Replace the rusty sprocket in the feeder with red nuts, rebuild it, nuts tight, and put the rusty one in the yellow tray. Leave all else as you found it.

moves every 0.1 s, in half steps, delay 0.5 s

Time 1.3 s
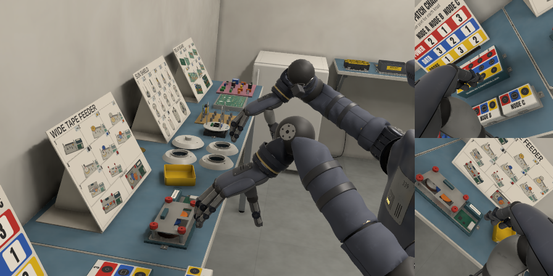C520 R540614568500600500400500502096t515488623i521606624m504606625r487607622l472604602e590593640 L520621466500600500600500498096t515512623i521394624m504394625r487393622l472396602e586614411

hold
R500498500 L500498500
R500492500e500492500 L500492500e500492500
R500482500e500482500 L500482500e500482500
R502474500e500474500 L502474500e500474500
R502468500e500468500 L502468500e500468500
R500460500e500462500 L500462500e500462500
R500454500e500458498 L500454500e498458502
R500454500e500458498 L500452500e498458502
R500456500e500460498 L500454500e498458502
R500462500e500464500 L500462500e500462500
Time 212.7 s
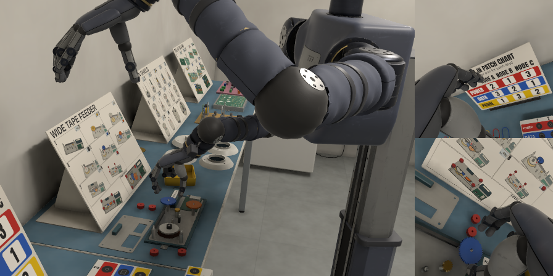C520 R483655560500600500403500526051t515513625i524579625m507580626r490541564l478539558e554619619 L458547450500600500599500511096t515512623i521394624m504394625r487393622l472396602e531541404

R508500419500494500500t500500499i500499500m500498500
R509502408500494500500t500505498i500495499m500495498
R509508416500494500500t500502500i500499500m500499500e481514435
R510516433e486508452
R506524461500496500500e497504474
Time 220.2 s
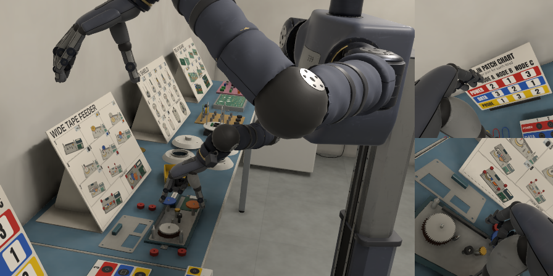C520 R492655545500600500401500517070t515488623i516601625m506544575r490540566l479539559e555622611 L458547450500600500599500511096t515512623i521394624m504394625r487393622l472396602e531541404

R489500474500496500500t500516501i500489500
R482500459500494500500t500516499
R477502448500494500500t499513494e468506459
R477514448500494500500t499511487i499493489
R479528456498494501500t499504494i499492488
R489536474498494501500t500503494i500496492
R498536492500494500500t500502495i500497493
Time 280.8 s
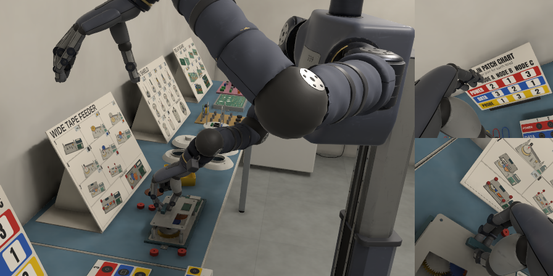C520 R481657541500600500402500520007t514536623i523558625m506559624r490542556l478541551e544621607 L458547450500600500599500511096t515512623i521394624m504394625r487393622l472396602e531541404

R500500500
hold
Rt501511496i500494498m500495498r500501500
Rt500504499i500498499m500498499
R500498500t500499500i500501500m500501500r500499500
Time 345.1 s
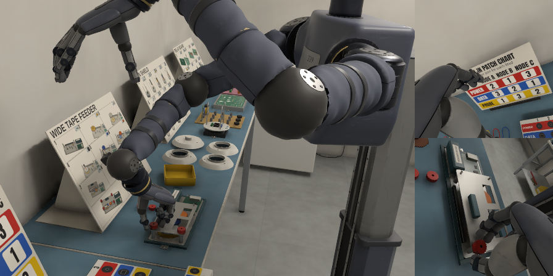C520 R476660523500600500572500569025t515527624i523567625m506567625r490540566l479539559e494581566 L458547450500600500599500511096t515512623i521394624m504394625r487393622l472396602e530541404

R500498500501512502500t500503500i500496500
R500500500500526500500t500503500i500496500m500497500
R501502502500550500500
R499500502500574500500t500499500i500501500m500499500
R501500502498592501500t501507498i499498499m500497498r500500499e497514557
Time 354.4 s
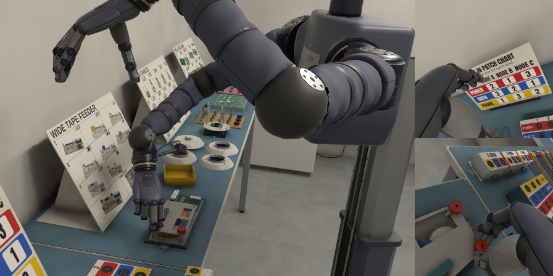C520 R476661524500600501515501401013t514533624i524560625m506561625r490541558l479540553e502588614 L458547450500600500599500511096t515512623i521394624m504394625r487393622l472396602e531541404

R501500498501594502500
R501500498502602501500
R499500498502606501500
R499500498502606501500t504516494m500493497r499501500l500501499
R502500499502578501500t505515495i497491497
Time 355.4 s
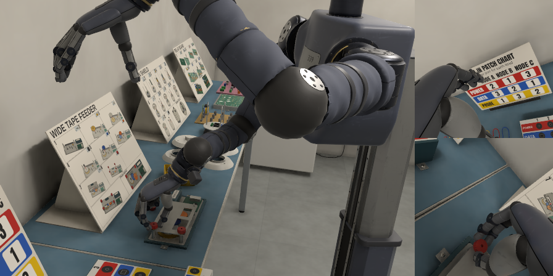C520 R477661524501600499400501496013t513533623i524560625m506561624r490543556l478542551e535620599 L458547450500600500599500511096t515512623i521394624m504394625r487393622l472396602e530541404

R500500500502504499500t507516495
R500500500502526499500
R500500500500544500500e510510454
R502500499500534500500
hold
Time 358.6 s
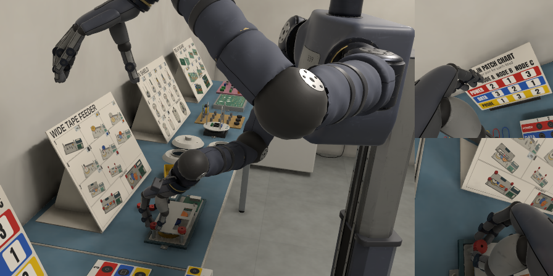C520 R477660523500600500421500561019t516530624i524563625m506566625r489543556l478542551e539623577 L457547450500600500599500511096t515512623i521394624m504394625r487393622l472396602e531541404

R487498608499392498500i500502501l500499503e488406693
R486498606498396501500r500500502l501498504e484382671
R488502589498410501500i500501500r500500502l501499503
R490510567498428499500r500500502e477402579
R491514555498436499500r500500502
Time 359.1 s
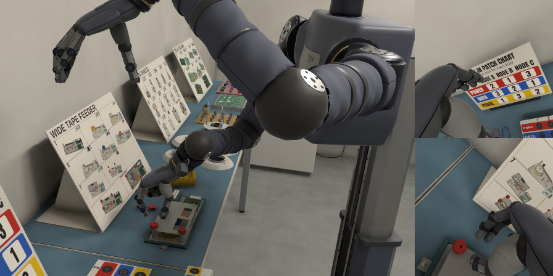C520 R475655535500600501400500498026t516527624i524566625m506568626r490541559l478541553e535616613 L458547450500600500599500511096t515512623i521394624m504394625r487393622l472396602e531541404

R491522540498438499500r500500502l500500501
R493536521498436501500r500500502l500500501
R496536507498446501500
R500520500498470501500
hold
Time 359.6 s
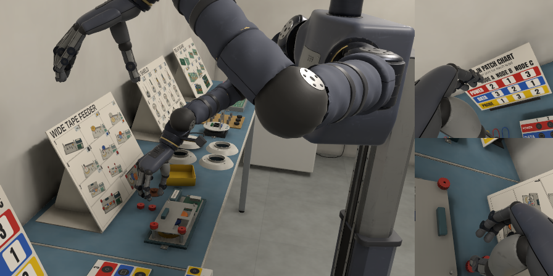C520 R472657559500600501436501423028t515525625i524568625m506568626r490540564l479539558e529589643 L458547451500600500599500511096t515512623i521394624m504394625r487393622l472396602e531541404

hold
R500498500
hold
hold
R498500501502500499500
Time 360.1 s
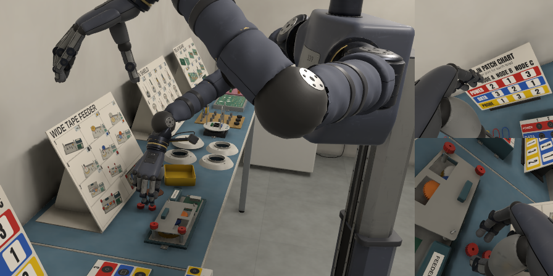C520 R471663563500600500474500403028t515525625i524568625m506568626r490540566l479539560e524586641 L457547450500600500599500511096t515512623i521394624m504394625r487393622l472396602e531541404

hold
R501500502
hold
hold
R501504502
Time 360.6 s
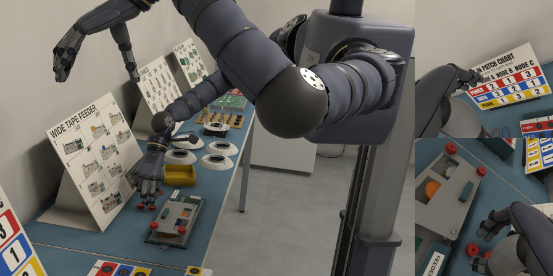C520 R471663563500600500474500403028t515525625i524568625m506568626r490540566l479539560e524586641 L457547451500600500599500511096t515512623i521394624m504394625r487393622l472396602e531541404

R501508502
R502514499
R502520499
R500524500
R500522500
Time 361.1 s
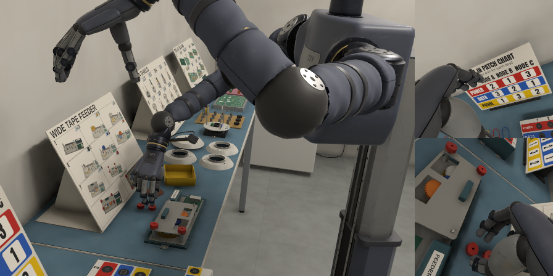C520 R471664563500600500474500403028t515525625i524568625m506568626r490540566l479539560e524586641 L458547451500600500599500511096t515512623i521394624m504394625r487393622l472396602e531541404

R500512500
hold
R501500502
hold
R500500500t500505500i500496500m500495500
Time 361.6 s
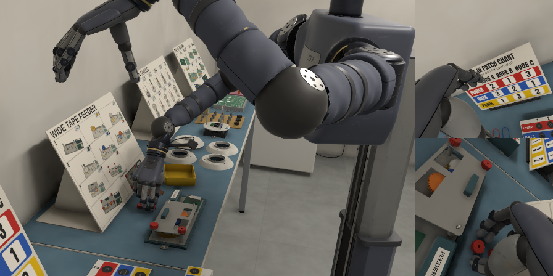C520 R471669563500600500474500403028t515525625i524568625m506568626r490540566l479539560e524589640 L458547451500600500599500511096t515512623i521394624m504394625r487393622l472396602e531541404

hold
R499500498t500506500i500496500m500495500
Rt500505500i500495500m500496500
Rt500504499i500499500m500498499
Rt501513496i499494498m500494497r500500498l500500498
R500500500t501520493i499492497m500491496r500500497l501500497
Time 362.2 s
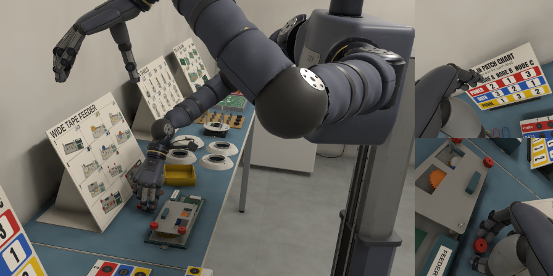C520 R471669563500600500474500403022t515528625i524565625m506565626r490540566l479539560e524589639 L458547451500600500599500511096t515512623i521394624m504394625r487393622l472396602e531541404

R500494500500494500500t501520493i499490497m500490496
R500488500500482500500r500500497l501501497
R500484500498462501500i498490497r500500497
R502482499500444500500t502518493l500500498
R500478500500432500500r500500497l500500498
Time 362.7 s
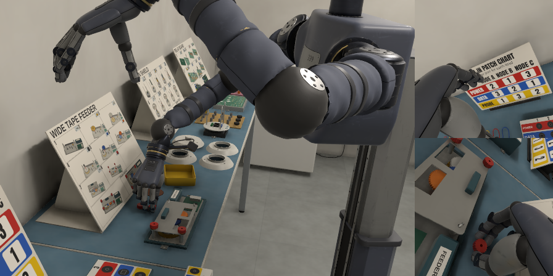C520 R471669563500600500475500403014t515533624i524562625m506561625r490540564l479539557e524589639 L457547450500600500599500511096t515512623i521394624m504394625r487393622l472396602e531541404

R498474499500424500500
R498470499500416500500t503518494r500501497l500501498
R502466499500412500500
R506462498502410499500e444480449
R512464497502408499500r500501498l500501498e446476449
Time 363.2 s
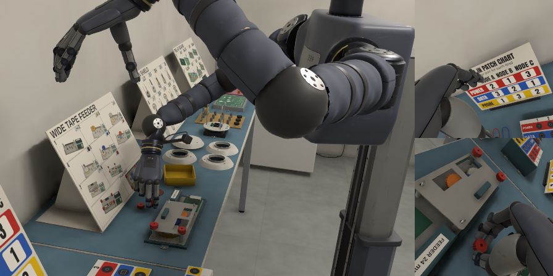C520 R471665563500600500515500401013t515533624i524562625m506561625r490540560l479539555e519588635 L458547451500600500599500511096t515512623i521394624m504394625r487393622l472396602e531541404

R521474494502408499500
R530488489502410499500
R534498488502414499500t502517494r500502499l500501500
R531500491502418499500
R525500493502424499500
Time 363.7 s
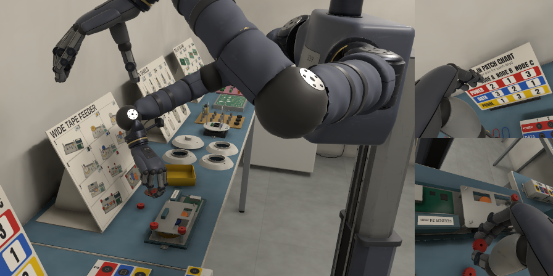C520 R472655563500600499583500444013t516533624i524562625m506561625r490541557l478541552e505585623 L458547451500600500599500511096t515512623i521394624m504394625r487393622l472396602e531541404

R521500492500432500500e482490472
R519502493500448500500e486490481
R515502494500466500500e488488487
R510500497502484499500
hold
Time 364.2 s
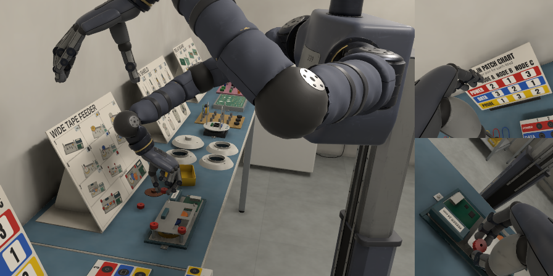C520 R481654560500600500596500527013t516533624i524562625m506560625r490543556l478542551e499584612 L458547450500600500599500511096t515512623i521394624m504394625r487393622l472396602e531541404

hold
hold
hold
hold
R502500499
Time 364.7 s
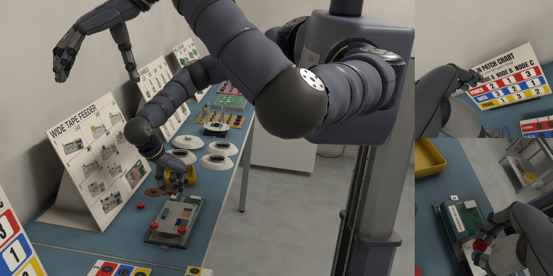C520 R483654559500600501588500548013t516533624i524562625m506560625r490543556l478542551e496581608 L458547450500600500599500511096t515512623i521394624m504394625r487393622l472396602e531541404

hold
R502500499
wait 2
R499502502
R497504505t501517495m499492497
R498508507498500501500
R499510504
R501514502
R500518500t501515495i498492497m500494497
R500520500t501513496m500494498
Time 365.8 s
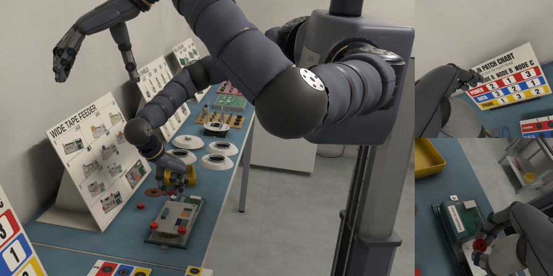C520 R483655559500600500588500548013t516533624i524562625m506560625r490543556l478542551e496582609 L458547450500600500599500511096t515512623i521394624m504394625r487393622l472396602e531541404

R500518500m501495498
R500514500
Rt502514495i499492498m500493497
Rt502516495i499491498m500492497
Rt502517494
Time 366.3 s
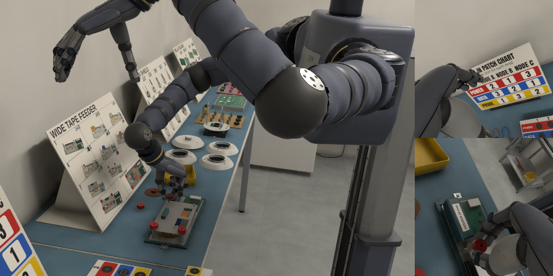C520 R483659560500600500588500548013t515533624i523562625m505560625r490543556l478542551e497583608 L458547450500600500599500511096t515512623i521394624m504394625r487393622l472396602e531541404

Rt503518494i499490497m500491496
R500496500t502518494
R502480499t502516494m499493497
R503472497t501515495i498491497
R505472495t501514495i498492497m500494497
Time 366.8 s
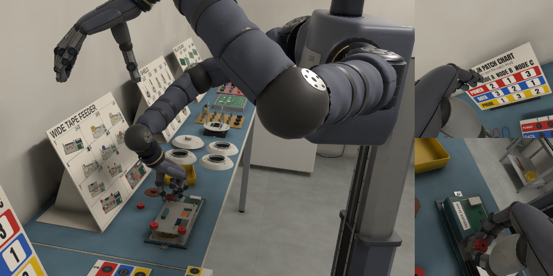C520 R483660560500600500588500548013t515533624i524562625m506561625r490543556l478542551e497584608 L458547450500600500599500511096t515512623i521394624m504394625r487393622l472396602e531541404

R503480495t502513496
Rm500494498
Rt502515495i498491497
Rt502516495m500493498
Rm500493497
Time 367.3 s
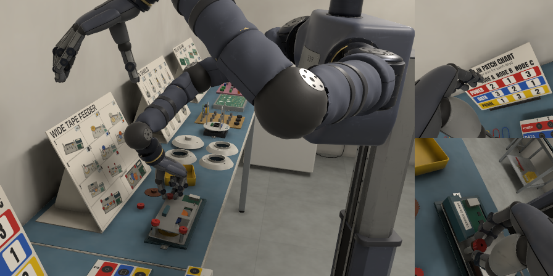C520 R484655559500600500588500548013t515533624i524562625m506560625r490543556l478542551e497582609 L458547450500600500599500511096t515512623i521394624m504394625r487393622l472396602e531541404

R499502502
R497502505t502515495
R497504503
R499508502
R500514500
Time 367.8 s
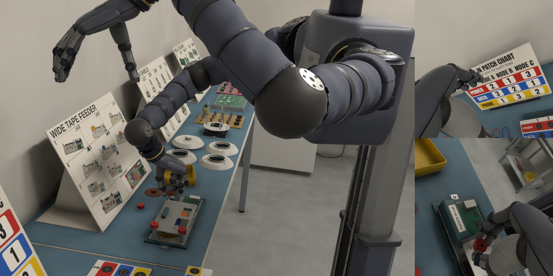C520 R483655559500600500588500548013t516533624i524562625m506560625r490543556l478542551e497582609 L457547451500600500599500511096t515512623i521394624m504394625r487393622l472396602e531541404

R502518499
R502518499
R500518500
R500512500
hold
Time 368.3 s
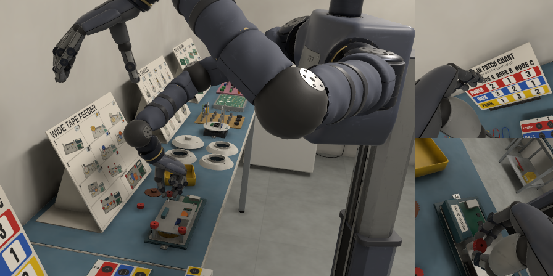C520 R483657560500600500588500548013t516533624i524562625m506560625r490543556l478542551e497583608 L458547451500600500599500511096t515512623i521394624m504394625r487393622l472396602e531541404

Rt501516495i498490497
hold
hold
hold
R501504502500502500500
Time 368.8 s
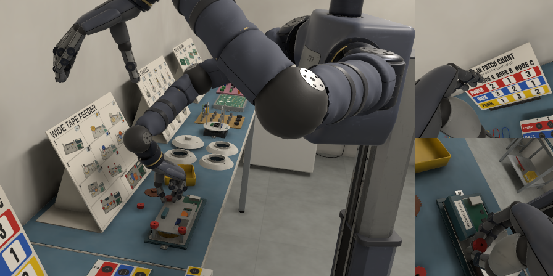C520 R483660560500600500588500548013t516533624i524562625m506559624r490543556l478542551e497584607 L458547451500600500599500511096t515512623i521394624m504394625r487393622l472396602e531541404

R501504502500512500500
R501506502500526500500
R499506504500550500500e510504522
R499504504500574500500
R499504504500594500500
R501504504500606500500
R501504504500610500500e550506573
R501504504499610498500t502515495i499491497m500495498
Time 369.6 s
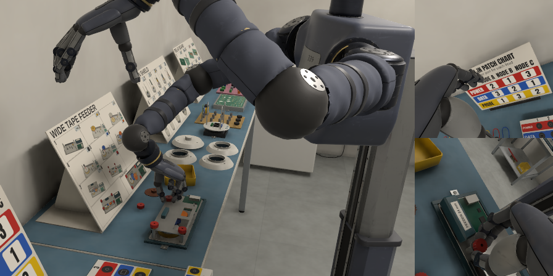C520 R483660560500600500596500528013t515533624i524561625m506559624r490543556l478542551e498585610 L458547450500600500599500511096t515512623i521394624m504394625r487393622l472396602e531541404

R503504503498612501500
R503504503498610501500e566492579
R503504503500604500500
R503504503500600500500
R503504503500594500500t504516495m500494498
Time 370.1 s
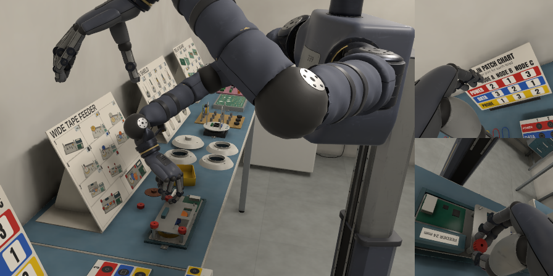C520 R482660560500600501578500438013t515533624i524561625m506560624r490543556l478542551e510587627 L458547451500600500599500511096t515512623i521394624m504394625r487393622l472396602e531541404

R502504501498586501500e560514529
R504504501498582501500e575542514
R504504501500580500500
R504504499500580500500e564552490
R501504498500584500500
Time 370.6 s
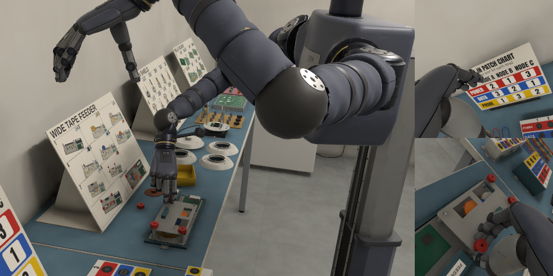C520 R483660560500600501494501400013t514533624i524561625m506560625r490543556l478542551e525584644 L458547450500600500599500511096t515512623i521394624m504394625r487393622l472396602e531541404

R501504498500596500500t505516495
R502504499500608500500
R500502500500612500500
R499502498500612500500
R499502498502612501500e531578368
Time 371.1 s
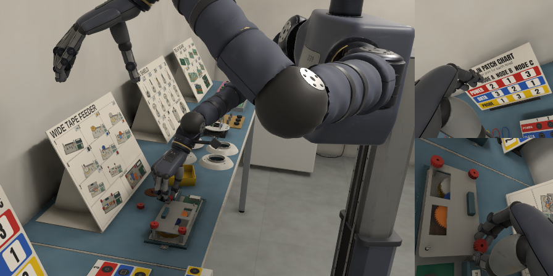C520 R483660560500600500426500432013t514533624i524561625m506560625r490543556l478542551e543597643 L458547451500600500599500511096t515512623i521394624m504394625r487393622l472396602e531541404

R499502498502612499500
R498502499502612499500
R499502498502598499500e490526376
R499502498502556499500t504515495m500496498
hold
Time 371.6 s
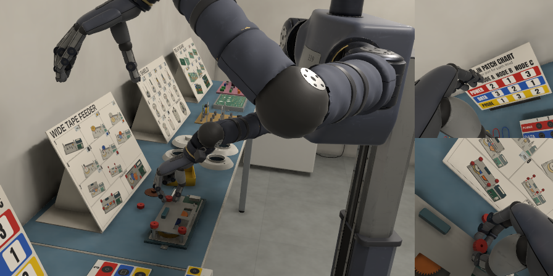C520 R483660560500600499404500528013t515532624i524561625m506560624r490543556l478542551e558620617 L458547451500600500599500511096t515512623i521394624m504394625r487393622l472396602e531541404

R500502500500504500500
Rt505516495m500495498
Rt504517494i497491496
Rt503511497i498494498m500496499
R498502501500498500500t500503500i500498500m500499500
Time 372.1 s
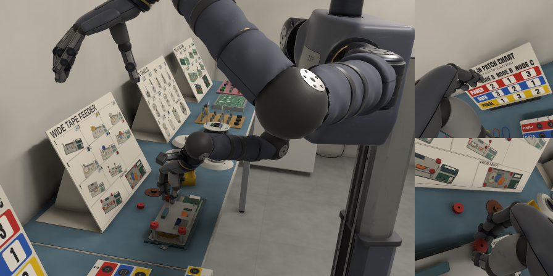C520 R483660560500600500441500581013t515532624i524561625m506560624r490543556l478542551e557627593 L458547450500600500599500511096t515512623i521394624m504394625r487393622l472396602e531541404

R498502501500490500500t500499500i501500500m500501500
R500502500500474500500t500498500i501502500m500503500
R500502500500454500500t500497500i500504500m500504500
R498502501500432500500t500496500m500504500e504482588
R499502502500414500500t499496500
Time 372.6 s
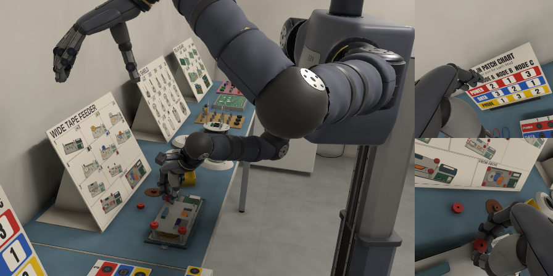C520 R483660560500600500441500581014t516532624i524562625m506560624r490543556l478542551e557627593 L458547450500600500599500511096t515512623i521394624m504394625r487393622l472396602e531541404

R501502504500400500500
R503502503500394500500t498497500e479434631
R503502503500392500500
R501502502498392499500
R500502500498392499500t498498500
